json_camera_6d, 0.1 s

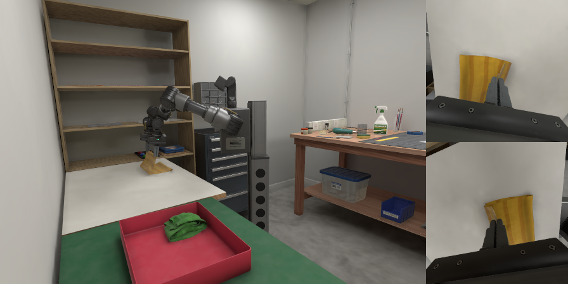R -482 61 1763, -9 99 9, 86 3 51, 2. L -381 86 1588, -9 99 9, -86 -3 -51, 2. Base. Camera 461, -3 -99 -17
{"right": {"position": [-0.482, 0.061, 1.763], "rotation": [-0.503, -0.128, 0.855, 0.860, 0.031, 0.510], "gripper": 0.002}, "left": {"position": [-0.381, 0.086, 1.588], "rotation": [0.500, 0.126, -0.857, -0.861, -0.035, -0.508], "gripper": 0.002}, "base": [0.000, 0.000, 0.000]}

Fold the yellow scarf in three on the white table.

{"right": {"position": [-0.458, 0.097, 1.784], "rotation": [-0.502, -0.127, 0.855, 0.864, -0.028, 0.503], "gripper": 0.001}, "left": {"position": [-0.356, 0.123, 1.608], "rotation": [0.500, 0.127, -0.856, -0.865, 0.025, -0.502], "gripper": 0.005}, "base": [0.000, 0.000, 0.000]}
